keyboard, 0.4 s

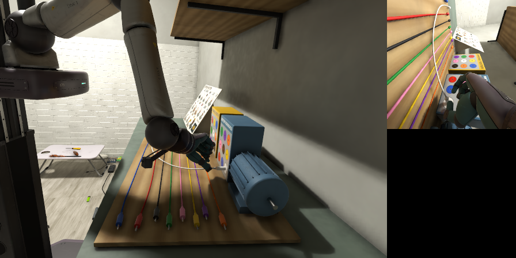R 70 271 586, 72 68 13, -4 -14 99, 10, tips 17 29 107, 18 64 108, 6 44 74, -10 40 66, -22 40 58. Base. Camera 1154, 2 26 97, 100 -6 0

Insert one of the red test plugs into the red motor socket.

> a39 r10 s45 k1 e23 x1 little 0 -1 1
